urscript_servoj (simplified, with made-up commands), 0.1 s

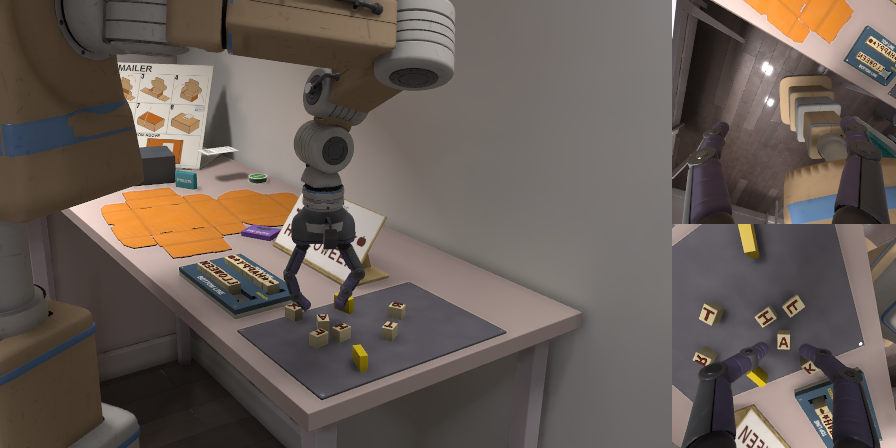R joints 82 60 -112 118 -65 -18 23, 277 -361 49, 0 0 -100, -53 85 0, 35, tips 0 -26 146, 0 26 147. L joints 134 31 -93 126 -83 41 -84, 282 202 368, 0 0 -100, 0 -100 0, 126, tips 0 75 146, 0 -74 147. Torso joints 568. Base. Camera -636 -821 515, 85 41 -32, 44 -90 1
right: servoj([1.4229, 1.0434, -1.9524, 2.0617, -1.1409, -0.3115, 0.4054])
right: rq_move(184)
right: set_thumb([0.000, -0.026, 0.146])
right: set_index([0.000, 0.026, 0.147])
left: servoj([2.3339, 0.5462, -1.6296, 2.1931, -1.4531, 0.7161, -1.4682])
left: rq_move(0)
left: set_thumb([0.000, 0.075, 0.146])
left: set_index([0.000, -0.074, 0.147])
set_torso([0.568])
set_base([0.000, 0.000, 0.0000])

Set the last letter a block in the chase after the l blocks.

right: servoj([1.4539, 1.0464, -1.9708, 2.0761, -1.1458, -0.2979, 0.6619])
left: servoj([2.3360, 0.5457, -1.6294, 2.1906, -1.4546, 0.7184, -1.4706])
set_torso([0.567])
set_base([0.000, 0.000, -0.0001])
